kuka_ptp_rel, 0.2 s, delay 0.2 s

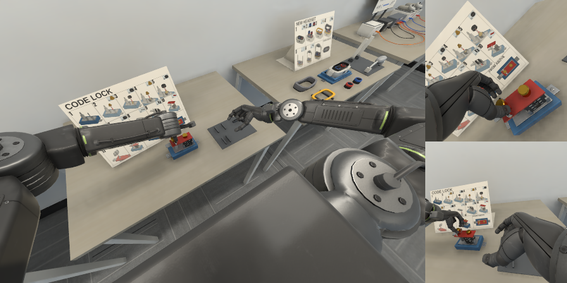R joints 94 105 -120 127 111 -14 21, 397 -302 193, 13 76 -64, 98 -17 0, 32, tips 12 8 104, 12 70 105, 5 37 62, -8 34 55, -18 33 50. L joints 86 2 -110 87 47 -71 99, 525 -89 110, 0 0 -100, -100 1 0, 27, tips 19 -18 105, 20 -57 105, 5 -57 105, -8 -34 55, -18 -33 50. Torso joints 764. Base. Camera 114 -41 623, 48 -29 -83, -52 -86 0

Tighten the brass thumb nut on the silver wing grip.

R: PTP_REL {A1 0.10, A2 0.05, A3 -0.08, A4 -0.03, A5 0.16, A6 -0.05, A7 -0.18}
R: GRIP(32.7)
L: PTP_REL {A1 -0.04, A2 -0.10, A3 0.08, A4 -0.09, A5 0.10, A6 -0.15, A7 0.04}
L: GRIP(23.0)
